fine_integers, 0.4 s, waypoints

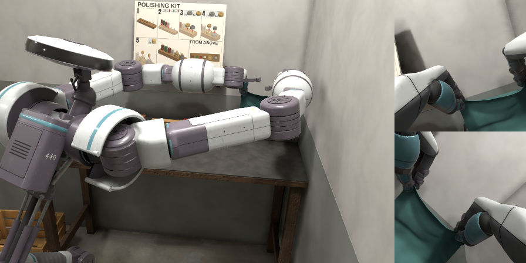R 1051 -367 1010, 53 5 -85, 75 45 49, 0, tips 20 49 154, 32 62 155, 6 62 155. L 977 -194 1013, 54 2 -84, -74 -47 -49, 0, tips 19 -48 154, 26 -64 155, 6 -62 153. Base. Camera -582 -866 1582, 78 46 -43, 52 -85 3
105089,-36722,100995,13755,22747,4478,0,2019,4867,15361,3191,6187,15478,644,6155,15482,97718,-19425,101275,-23608,14079,-6786,0,1897,-4813,15400,2639,-6445,15519,645,-6165,15326,0,0,0

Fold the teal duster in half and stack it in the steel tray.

105608,-36423,100145,13721,22626,4679,0,2384,7244,14526,2894,4622,14827,654,5440,15119,98235,-19160,100391,-23507,14030,-6893,30,2419,-7349,14443,2831,-4647,14750,673,-5697,15068,-10,-8,3
